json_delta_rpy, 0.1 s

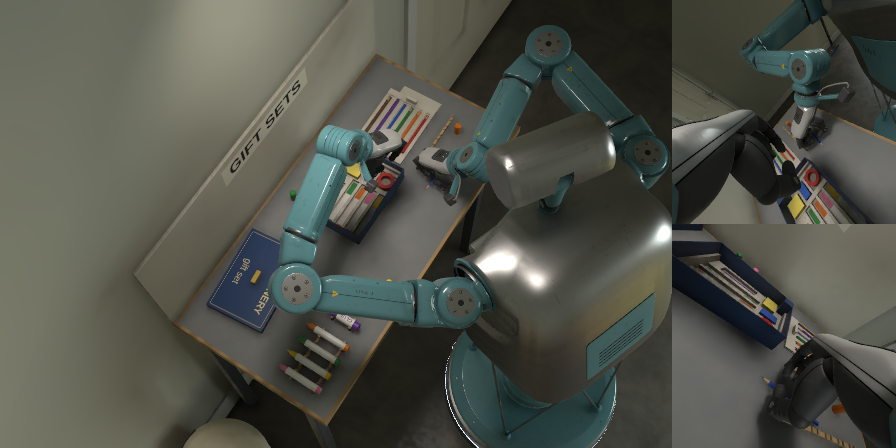R 433 26 18, 0 1 -100, 99 14 0, 8, tips 18 31 106, 18 63 108, 7 44 74. L 453 145 200, 0 1 -100, -13 99 1, 8, tips 18 -31 107, 18 -63 108, 7 -44 74. Base. Camera -231 645 1799, 36 -19 -91, -59 -80 -7

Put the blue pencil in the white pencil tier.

{"right": {"position": {"x": -0.2, "y": 0.2, "z": -5.2}}}
